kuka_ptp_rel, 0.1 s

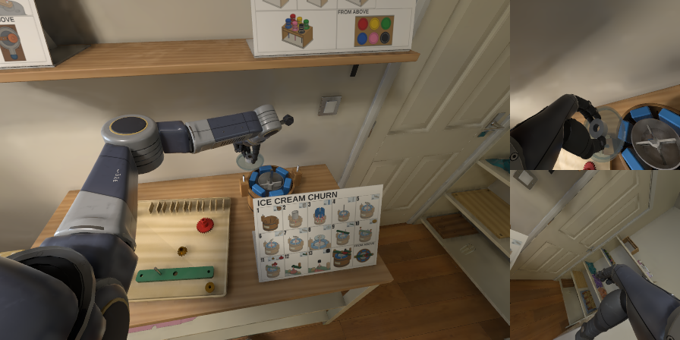R joints 105 84 -58 139 58 -85 43, 357 -402 1279, 26 -33 -91, 89 -29 36, 96, tips 15 -12 123, 21 106 124, 4 106 125, -13 107 122, -28 104 102. L joints 21 91 -98 63 57 -84 92, 654 196 1117, -1 0 -100, -68 -73 0, 29, tips 16 -25 124, 24 -68 125, 6 -69 125, -10 -43 56, -22 -42 51. Torso joints 733. Base. Camera 113 22 1598, 69 20 -69, 28 -96 0

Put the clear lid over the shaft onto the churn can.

R: PTP_REL {A1 -0.02, A2 0.07, A3 0.10, A4 0.08, A5 0.07, A6 -0.09, A7 0.10}
L: PTP_REL {A1 -1.67, A2 -0.69, A3 0.00, A4 -2.53, A5 -0.32, A6 0.68, A7 -0.51}
L: GRIP(13.9)
